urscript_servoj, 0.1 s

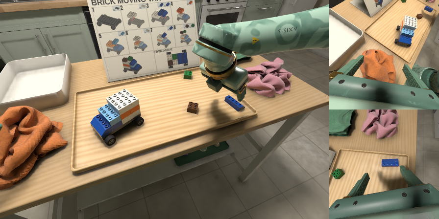R joints 134 52 -116 120 -150 128 88, 517 -344 82, 19 -54 -82, -94 -33 0, 86. L joints 109 65 -76 106 -93 83 -49, 562 232 149, 26 -56 -78, -91 -40 -1, 110. Torso joints 168. Base. Head -21 45. Camera 224 -29 381, 66 -25 -71, -35 -94 0
servoj([2.3307, 0.9046, -2.0315, 2.0943, -2.6158, 2.2401, 1.5327]) # right
rq_move(55) # right
servoj([1.9061, 1.1382, -1.3294, 1.8533, -1.6203, 1.4401, -0.8557]) # left
rq_move(0) # left
set_torso([0.168])
set_base([0.000, 0.000, 0.0000])
set_head([-0.3623, 0.7879])

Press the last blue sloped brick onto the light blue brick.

servoj([2.3220, 0.9439, -2.0714, 2.0438, -2.6386, 2.2785, 1.5701]) # right
set_base([0.000, 0.000, -0.0001])
set_head([-0.3630, 0.7899])
